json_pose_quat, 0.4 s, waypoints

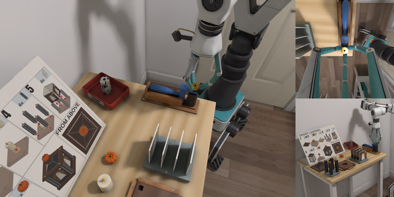R 478 0 110, 0 0 -100, -99 15 0, 20, tips 0 -16 199, 14 8 199, -14 10 199. Base. Camera 934 174 598, -49 -41 -77, -64 77 0
{"arm": {"position": [0.478, 0.000, 0.110], "rotation": [0.002, 0.652, -0.758, -0.001], "gripper": 0.020, "thumb": [0.000, -0.016, 0.199], "index": [0.014, 0.008, 0.199], "middle": [-0.014, 0.010, 0.199]}, "base": [0.000, 0.000, 0.000]}

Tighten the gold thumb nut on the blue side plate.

{"arm": {"rotation": [0.002, 0.194, -0.981, -0.003], "gripper": 0.005, "thumb": [0.000, -0.005, 0.196], "index": [0.002, 0.001, 0.195], "middle": [-0.003, 0.000, 0.195]}}
